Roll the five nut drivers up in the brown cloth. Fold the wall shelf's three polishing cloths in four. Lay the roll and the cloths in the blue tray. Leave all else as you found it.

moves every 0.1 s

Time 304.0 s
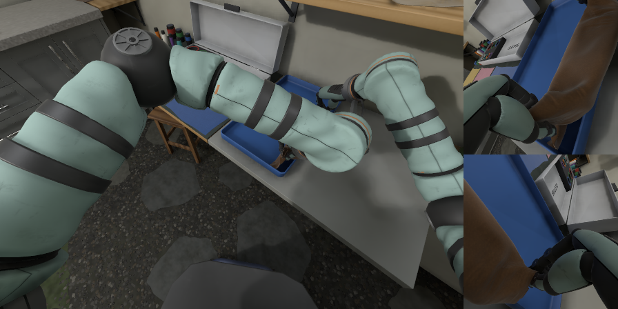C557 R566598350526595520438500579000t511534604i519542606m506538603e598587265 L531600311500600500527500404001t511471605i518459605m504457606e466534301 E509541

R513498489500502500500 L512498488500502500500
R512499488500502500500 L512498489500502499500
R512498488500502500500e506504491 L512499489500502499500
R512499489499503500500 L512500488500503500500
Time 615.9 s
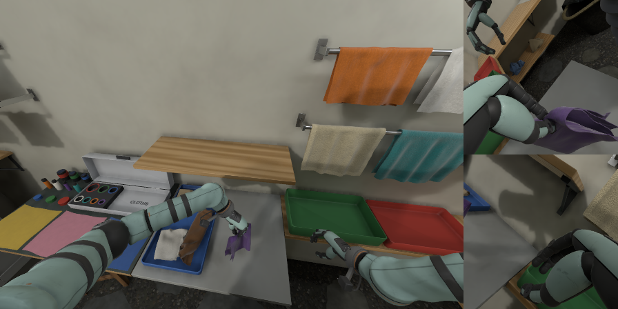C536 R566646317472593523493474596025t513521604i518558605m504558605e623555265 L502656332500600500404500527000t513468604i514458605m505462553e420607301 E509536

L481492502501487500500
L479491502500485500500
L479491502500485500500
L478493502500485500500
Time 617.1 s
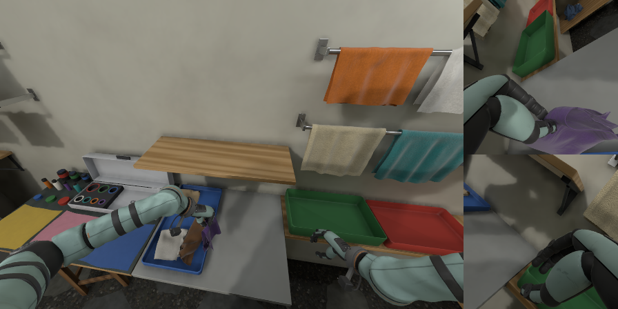C536 R566646317472593523493474596025t513521604i518558605m504558605e623555265 L473649338503600502408504461000t513469604i514458605m505462553e392603286 E509536

R500499499 L476496507501485499500
L476496507501485499500
L477497508501485499500
L478497508500486499500
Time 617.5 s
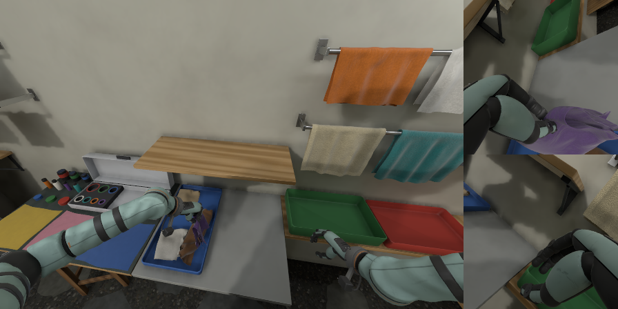C536 R566646317472593523493474596025t513521604i518558605m504558605e623555265 L463648342504600504419506441000t513469604i514458605m505462553e386602280 E509536

L478497508500486499500
L478498508501485499500
L479498508502485499500
L480497509502485500500
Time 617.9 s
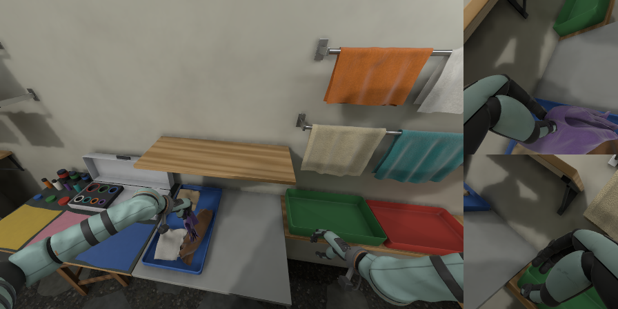C536 R566646317472593523493474596025t513521604i518558605m504558605e623555265 L455648346505600505433508426000t514469604i514458605m505462553e383601275 E509536

L480497510502485500500
L480498510502485499500
L481498511502485499500
L481498512502485500500i506529482
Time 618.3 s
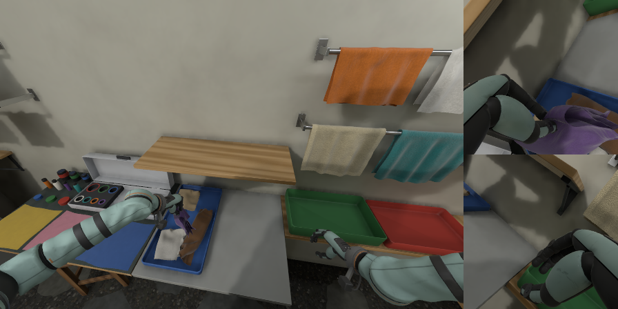C536 R566646317472593523493474596025t513521604i518558605m504558605e623555265 L445647352505599509454511412000t514469604i514458605m505462553e383603272 E509536

L482498512502485500500
L483498512502485499500
L484499512501486500500
L486499511501488500500
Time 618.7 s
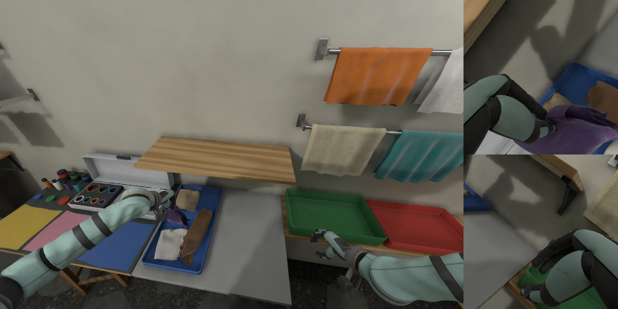C536 R566646317472593523493474596025t513521604i518558605m504558605e623555266 L437647358503599512475513404000t514469604i514458605m505462553e384606271 E509536

L489498508502491500500
L492498505501494500500
L497498502501497500500
hold
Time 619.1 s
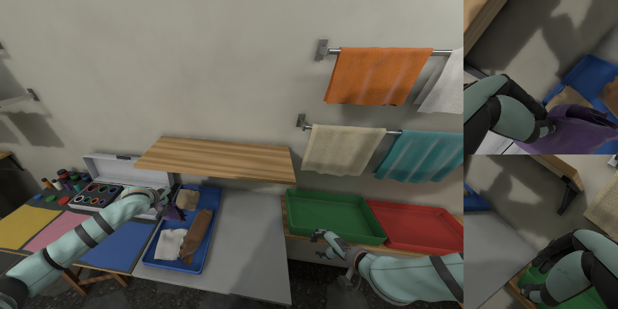C536 R566646317472593523493474596025t513521604i518558605m504558605e623555265 L433647360502599514484514402000t514469604i514458605m505462553e386607271 E509536

L500499499
hold
hold
hold
R500501499 L500500499e503506499
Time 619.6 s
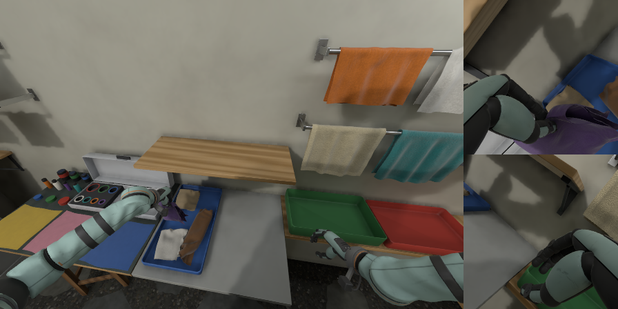C536 R566646317472593523493474596025t513521604i518558605m504558605e623555265 L433647361502599514485515402000t514469604i514458605m505462553e386607271 E509536

R500507499e502511498 L500507499e504514499
R500515499e504521496 L500516499e503521500
R500522499e504527496 L500521499e502525500
R500523499e504529496 L500523499500499500500e502526500
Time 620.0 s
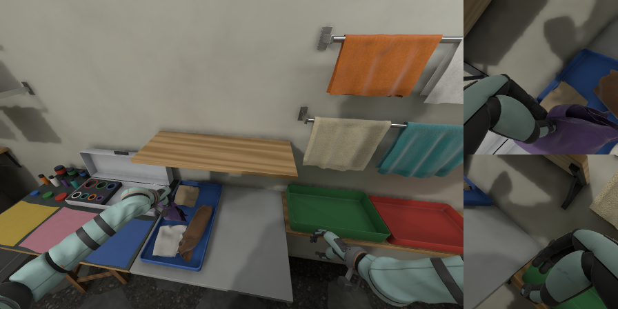C537 R566647316472593523492474596025t513521604i518558605m504558605e624557263 L433648359502599514485514402000t514469604i514458605m505462553e387610269 E509536

R500521499e504527496 L500521499e502525500
R500517499e504523496 L500516499500500500500e501523501
R500508499e505516494 L500508499e499518502
Re503507495 L500500499e500508501
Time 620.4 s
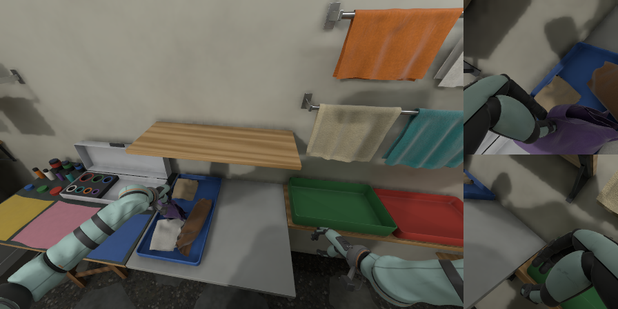C538 R565645313472593523493474596025t513521604i518558605m504558605e625557258 L433646356502599514485514402000t514469604i514458605m505462553e386609266 E509536

hold
hold
hold
hold
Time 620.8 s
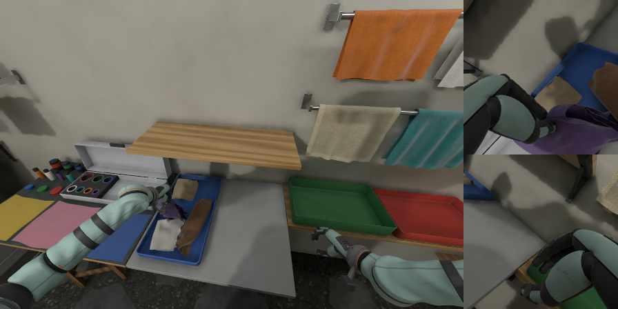C538 R565645313472593523493474596025t513521604i518558605m504558605e626558258 L433646357502599514485514402000t514469604i514458605m505462553e387610266 E509536

hold
hold
hold
hold
L498501500
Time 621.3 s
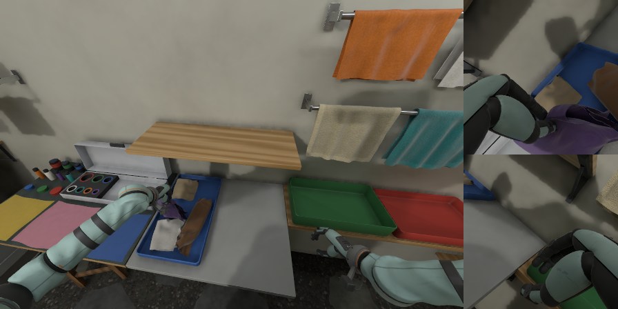C538 R565645313472593523493474596025t513521604i518558605m504558605e626558258 L433646357502599514485514402000t514469604i514458605m505462553e387610266 E509536

L495504502
L494507505
L494508507
L496510508499500501500
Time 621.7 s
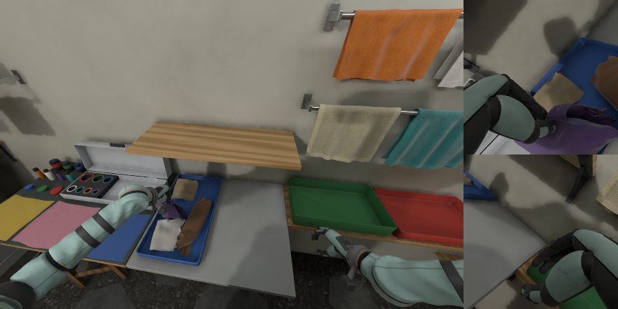C538 R565645313472593523493474596025t513521604i518558605m504558605e626558258 L430650360502599514485514402000t514469604i514458605m505462553e387610267 E509536

L499511510498500501500
L501512511497500500500
L501512512496500500500
L501512512497500501500
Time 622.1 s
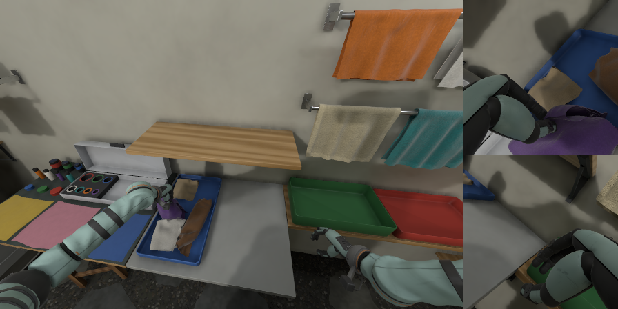C538 R565645313472593523493474596025t513521604i518558605m504558605e626558258 L430656365501600508485508402000t514468604i514458605m505462553e391610272 E509536

L502511512497500501500
L501511513497500501500
L502511513497499501500
L502511513496499501500
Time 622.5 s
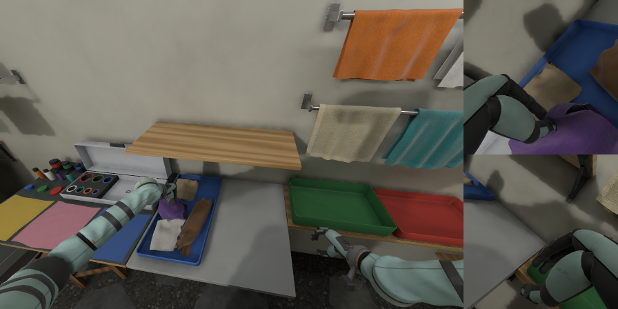C538 R565645313472593523493474596025t513521604i518558605m504558605e626558258 L431661370500600504485504401000t514468604i514458605m505462553e396611279 E509536

L501511513495500501500
L502510513495500501500
L502510513494500501500
L501510514494500501500
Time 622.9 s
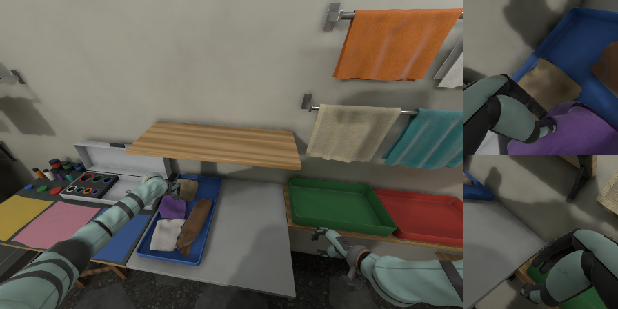C538 R565645313472593523493474596025t513521604i518558605m504558605e626558258 L432667376499600495485495401000t514468604i514458605m505462553e403609287 E509536

L501510514495500501500
L502509512494500501500
L502507511494500501500
L500505509496500501500
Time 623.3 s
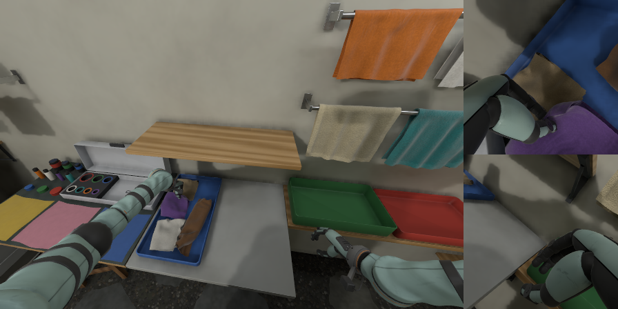C538 R565645313472593523493474596025t513521604i518558605m504558605e626558258 L432671382498599486485485402000t514468604i514458605m505462553e412606296 E509536

L500503506497500501500
L501501502
hold
hold
L500499499500500500500
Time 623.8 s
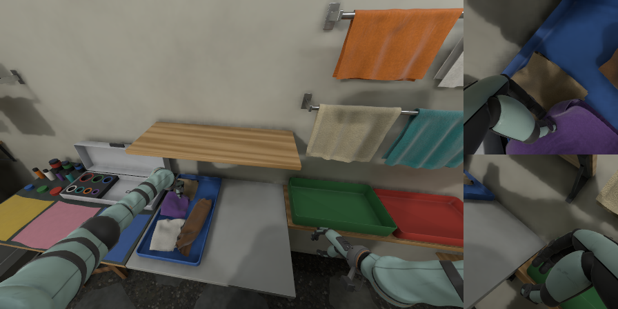C538 R565645313472593523493474596025t513521604i518558605m504558605e626558258 L432673384497598483485483403000t514468604i514458605m505462553e416604299 E509536

L502500500499501500500
L503500500498501500500
L503500500498501500500
L503501500499501500500
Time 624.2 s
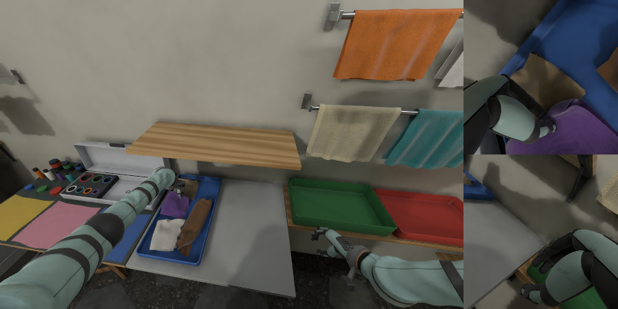C538 R565645313472593523493474596025t513521604i518558605m504558605e626558258 L434673384497598480484480403000t514468604i514458605m505462553e418603301 E509536

L503500500499501500500
hold
hold
hold
L500498499
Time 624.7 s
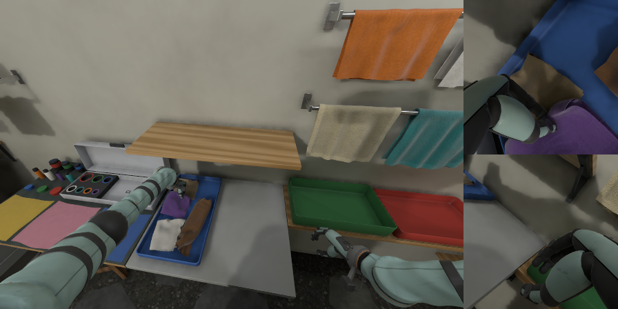C538 R565645313472593523493474596025t513521604i518558605m504558605e626558258 L434674384497598479483479404000t514468604i514458605m505462553e420603302 E509536

L500498500t501479490i504522488m500500501
L500497501t500495497i501503497m500500505
L500497501500501500500t499508500i499489500
L500497501t499511501i498486500m500501507
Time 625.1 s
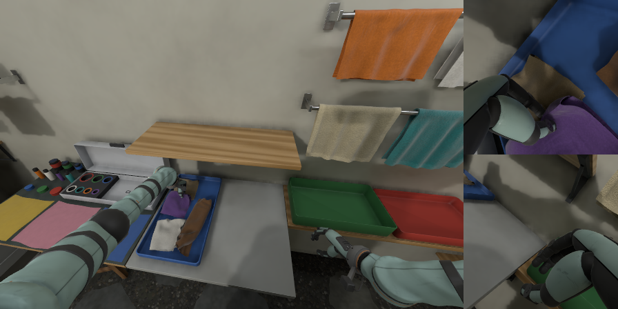C538 R565645313472593523493474596025t513521604i518558605m504558605e626558258 L434674385496598479482479404000t514468603i514455605m505463557e421602303 E509536

L500497501t499512501i498485500m500501505
L500497501t499506501i499493500
L500497501t500501500i500499500
Lm500500501
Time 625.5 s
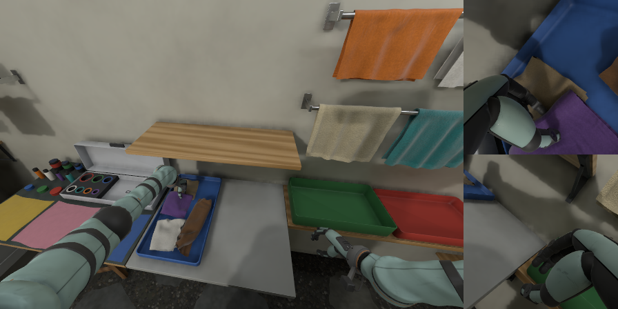C538 R565645313472593523493474596025t513521604i518558605m504558605e626558258 L435673386496598479482479404013t512479605i513442605m505464562e423601304 E509536

hold
hold
L499492499502500500500t500506500i500494500
L499486499504500500500t500509500i500491500
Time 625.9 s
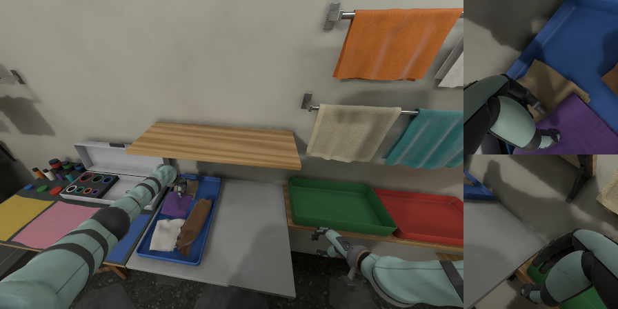C538 R565646313472593523493474596025t513521604i518558605m504558605e626558258 L434671386496598481482481403016t513481604i513440605m505464562e421601304 E509536

L499482498505500499500
L499479496506500499500
L498479489507500499500
L497481481507500498500
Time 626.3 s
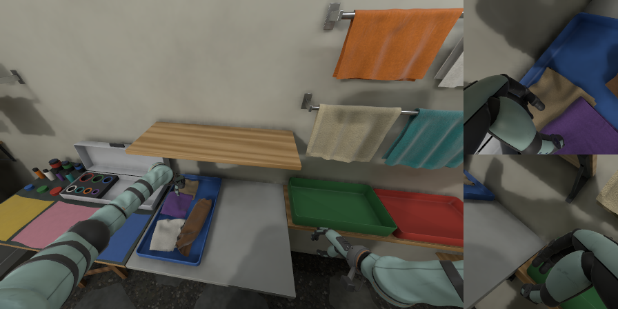C538 R565645313472593523493474596025t513521604i518558605m504558605e626558258 L434663384497600491482491402025t513486604i513434605m505464562e411604297 E509536

L495483473507500498500
L495485469507500498500
L494485469506501498500
L494486471504501499500
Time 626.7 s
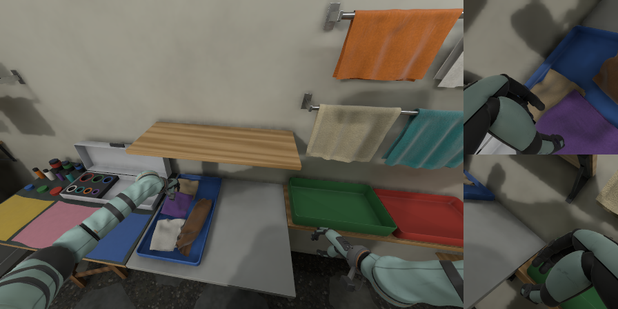C538 R565645313472593523493474596025t513521604i518558605m504558605e626558258 L432656372500600501481501402025t513487604i513434605m505464563e397608283 E509536

L493486473503501499500
L492486474502502499500
L491487475502502499500
L491488475502502499500
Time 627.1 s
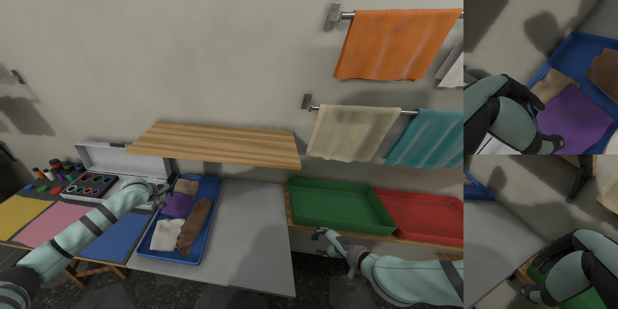C538 R565645313472593523493474596025t513521604i518558605m504558605e626558258 L428651360501600506479506402025t513487604i513434605m505464563e387607272 E509536

L491488476502502499500
L491489478502501499500
L493492483502501500500
L495495488501501500500
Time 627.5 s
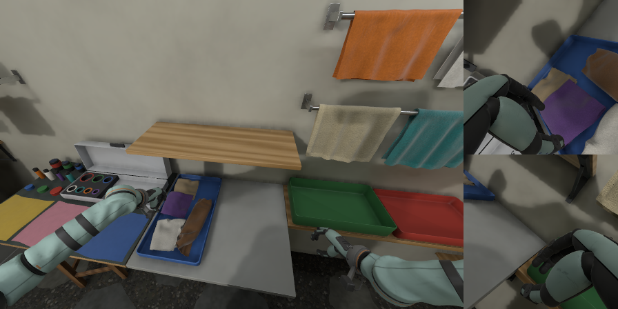C538 R565645313472593523493474596025t513521604i518558605m504558605e626558258 L425647352501600509477509403025t513487604i513434605m505464563e381604264 E509536

L497497494
L499498498
hold
hold
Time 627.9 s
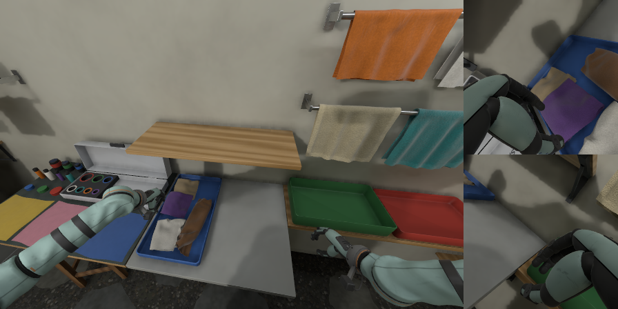C538 R565645313472593523493474596025t513521604i518558605m504558605e626558258 L425647351502600509477509403025t513487604i513434605m505464563e380603262 E509536

Rt500497500i500503500m500503500 L499496497t500503500i500498500
Rt500491500i500509500m500509500 L497493494501501500500t500509500i500492500
Rt500486500i500514500m500514500 L494490491t500514500i500487500
Rt500483500i500517500m500517500 L492488488501501499500t500517500i500483500
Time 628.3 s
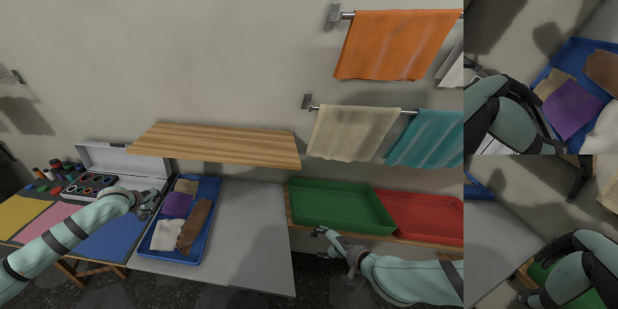C538 R565645313472593523492474596046t513511604i518569606m504569605e626558258 L423644349502600510476510403041t513497605i513424606m505464563e377601260 E509536

Rt500482500i500518500m500517500 L491486486502501499500t500516499i500487499
Rt500484500i500514500m500518500 L491485486i500491498
Rt500487498i500509499 L490485486501501500500
Ri500506499 L490485486502502499500
